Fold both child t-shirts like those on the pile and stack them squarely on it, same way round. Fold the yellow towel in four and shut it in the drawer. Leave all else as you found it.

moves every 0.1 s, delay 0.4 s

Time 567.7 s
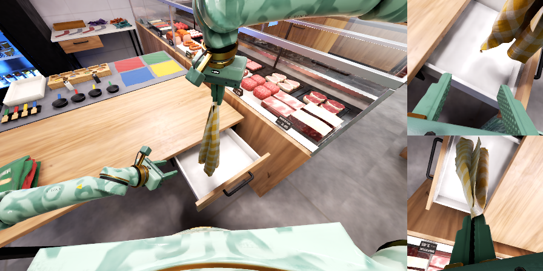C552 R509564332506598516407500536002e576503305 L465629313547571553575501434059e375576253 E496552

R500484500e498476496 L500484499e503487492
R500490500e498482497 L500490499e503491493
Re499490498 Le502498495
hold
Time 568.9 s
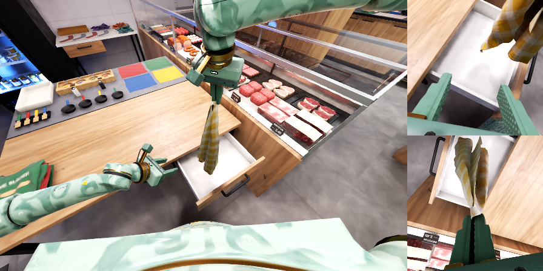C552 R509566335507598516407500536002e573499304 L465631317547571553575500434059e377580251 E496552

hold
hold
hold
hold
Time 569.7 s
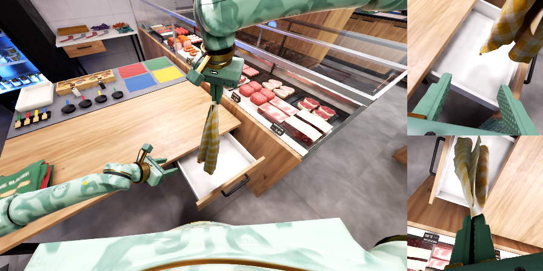C552 R509566335507598516407500536002e573499304 L465631317547571553575500434059e377580251 E496552

hold
hold
hold
hold
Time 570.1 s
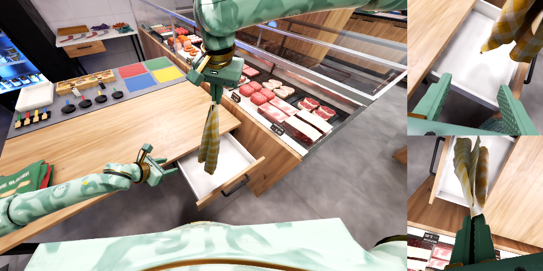C552 R509566335507598516407500536002e573499304 L465631317547571553575500434059e377580251 E496552

hold
hold
hold
hold
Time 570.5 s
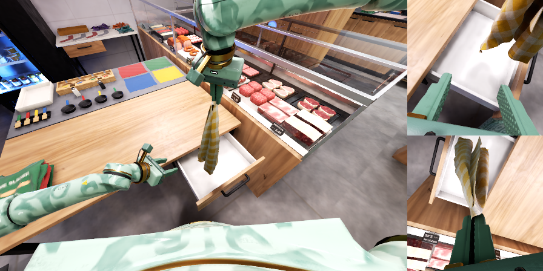C552 R509566335507598516407500536002e573499304 L465631317547571553575500434059e377580251 E496552

hold
hold
hold
hold
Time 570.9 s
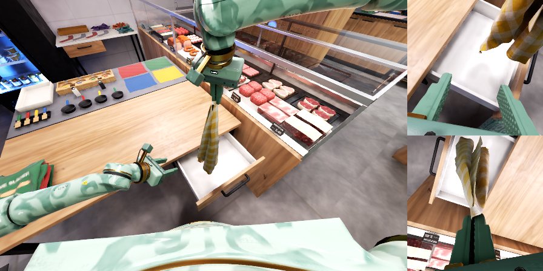C552 R509566335507598516407500536002e573499304 L465631317547571553575500434059e377580251 E496552

hold
hold
hold
hold
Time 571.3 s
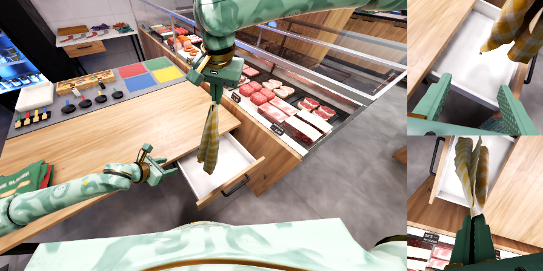C552 R509566335507598516407500536002e573499304 L465631317547571553575500434059e377580251 E496552

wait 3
L503500499501501498507
L505500499502503497517
L507500500503506497500
L509500500503508496510
L510501500504508496500
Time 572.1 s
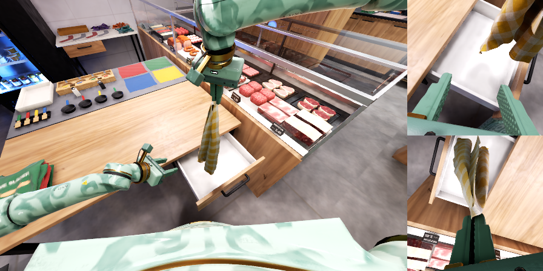C552 R509566335507598516407500536002e573499304 L465631317547571553575500434059e377580251 E496552

L510501500504508496510
L510501499504508495500
L509500499504508495505
L507500499503507496500
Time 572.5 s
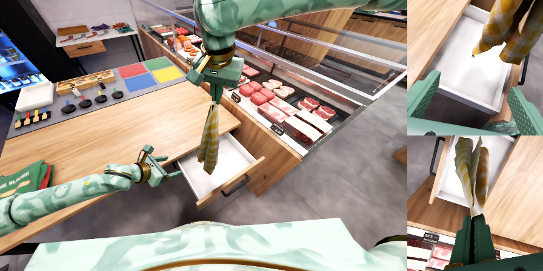C552 R509566335507598516407500536002e573499304 L468631316555566551569499428086e377580251 E496552

L505500499502504497500
L503500500501502499500
hold
hold
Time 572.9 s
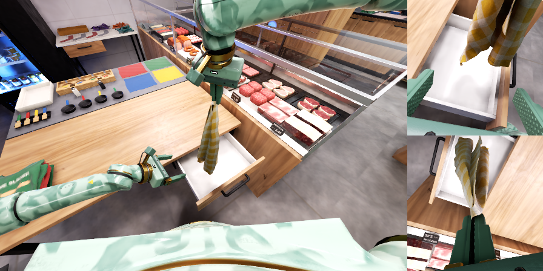C552 R509566335507598516407500536002e573499304 L472632316565559548559500419101e377579253 E496552

hold
L504497500501500499490
L508494501502500497471
L513492502503500496500
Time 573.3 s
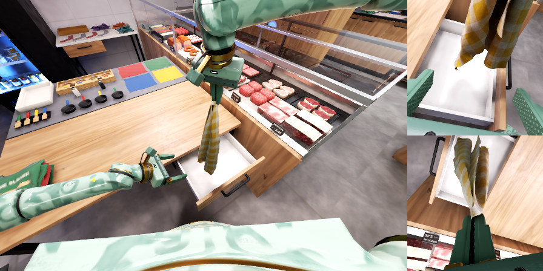C552 R509566335507598516407500536002e573499304 L474632316568557546556500417101e378579254 E496552

L517490503503500495481
L518488504504500494500
L518488504504500493481
L518488504504500494500
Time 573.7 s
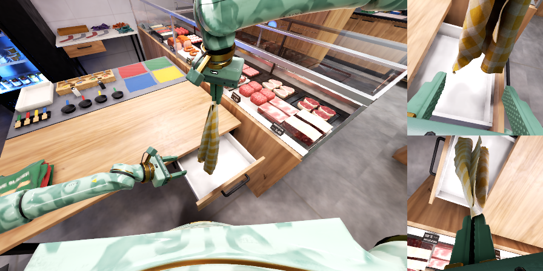C552 R509566335507598516407500536002e574499304 L476631317570554547556500417072e378580254 E496552

L517489504504500494491
L514491502503500495500
L510493502503500497500
hold
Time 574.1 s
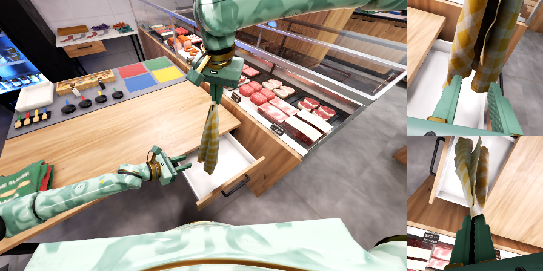C552 R509566335507598516407500536002e573499304 L484626319575545549555499417033e382585254 E496552

L501499500
hold
hold
L502501501
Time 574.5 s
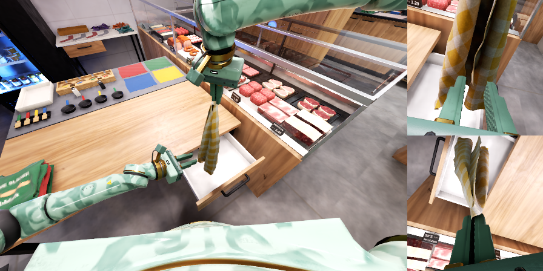C552 R509566335507598516407500536002e573499304 L490622320577538551555500417024e386589254 E496552

L505502503
L508502504
L509504505
L509505506
L510504507
L510504507
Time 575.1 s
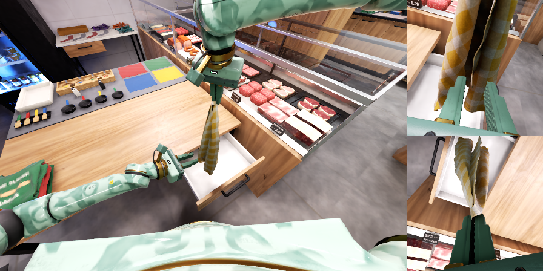C552 R509566335507598516407500536002e574499304 L491623321577538551555500417024e387590255 E496552

L509504506
L507503505
L505502504
hold
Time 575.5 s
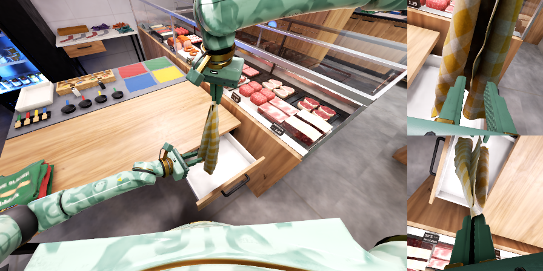C552 R509566335507598516407500536002e573499304 L495625324577538551555500417024e391593258 E496552

hold
hold
hold
L500500499500500499488
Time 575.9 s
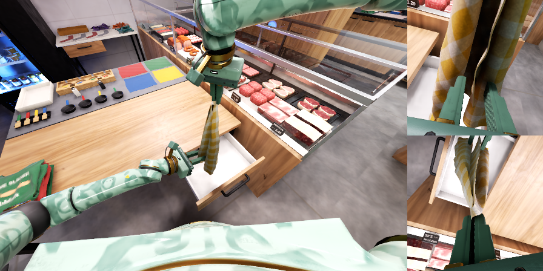C552 R509566335507598516407500536002e573499304 L498626326577538551555500417024e395594260 E496552

hold
hold
hold
L500500500500500500488
hold
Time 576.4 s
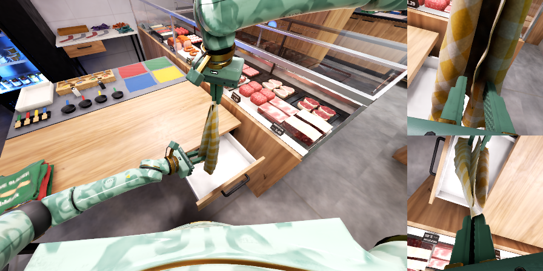C552 R509566335507598516407500536002e573499304 L498626326577537551555500417012e395594260 E496552

hold
hold
hold
hold
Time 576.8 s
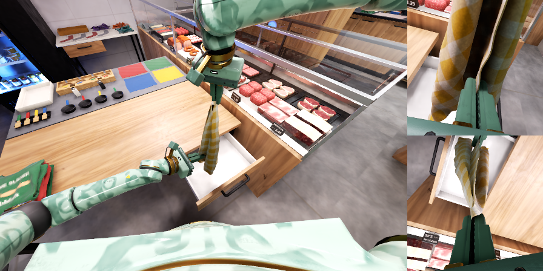C552 R509566335507598516407500536002e573499304 L498626326577537551555499417002e395594260 E496552

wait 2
R501499505500501500500 L496497500499499503500
R502499511 L491495501497498506500
R503500517501501500500 L487493501494497508500
R503500521502502500500 L484490501493497510500
R503499522502502500500 L484487499492497511500
R503499521502502499500 L485486497492496511500
R504499520502502499500 L487485496492495511500
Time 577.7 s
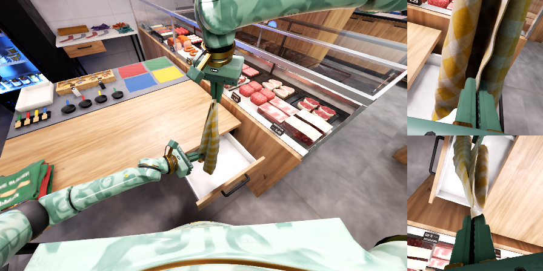C552 R510566338507599516407500537002e573500305 L496625326575542552557500418002e394593260 E496552

R503499518502501500500 L489484495492495510500
R503499517502501500500 L490483495491495510500
R503500516502501499500 L490482495491495510500
R503500515 L491480494491494510500
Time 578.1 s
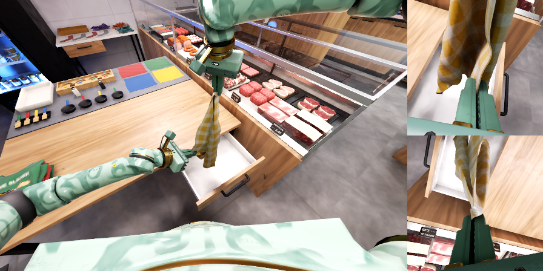C552 R511566347508598518408500540002e571502306 L489620326564558550561500421002e390586265 E496552

R502499514502500500500 L491478494491494509500
R502499513502501500500 L492477495490495509500
R502500512502501499500 L494477495490495510500
R502500512 L495476493490495510500
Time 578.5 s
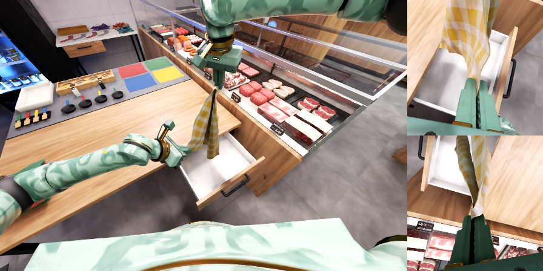C552 R512566355509598520409500541002e569504308 L484612324550573546567500426002e389580272 E496552

R502499511501501500500 L496474492490495509500
R502499509502501500500 L498473492489495508500
R502499508 L499472492489495508500
R501499507501501499500 L500471492489495509500
